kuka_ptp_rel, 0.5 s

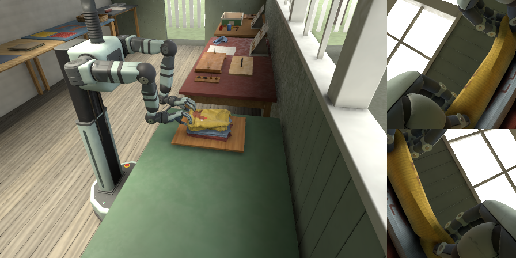R joints 96 -6 22 107 17 98 -20, 522 -49 899, 79 0 -61, 58 33 75, 8, tips 13 29 105, 17 49 106, 3 49 105, -10 47 102. L joints 97 -8 10 110 0 102 -21, 511 86 897, 79 -1 -61, -59 26 -77, 9, tips 13 -28 105, 17 -51 106, 3 -49 105, -11 -47 102. Torso joints 784. Base. Camera 791 -1081 1610, -19 80 -58, 98 22 -2

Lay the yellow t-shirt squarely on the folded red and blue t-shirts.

R: PTP_REL {A1 -1.69, A2 1.42, A3 1.92, A4 4.56, A5 0.07, A6 5.67, A7 -2.57}
R: GRIP(36.4)
R: SET_thumb({thumb_x 0.4, thumb_y -11.4, thumb_z -0.9})
R: SET_index({index_x 0.8, index_y 10.3, index_z 0.2})
R: SET_middle({middle_x -0.1, middle_y 10.6, middle_z 0.1})
R: SET_ring({ring_x -0.3, ring_y 14.1, ring_z 0.9})
L: PTP_REL {A1 -1.05, A2 -0.03, A3 0.79, A4 4.45, A5 0.12, A6 5.48, A7 -0.85}
L: GRIP(36.6)
L: SET_thumb({thumb_x 0.4, thumb_y 11.9, thumb_z -0.9})
L: SET_index({index_x 0.0, index_y -8.7, index_z -0.5})
L: SET_middle({middle_x -0.3, middle_y -10.3, middle_z 0.0})
L: SET_ring({ring_x -0.1, ring_y -10.2, ring_z 0.1})
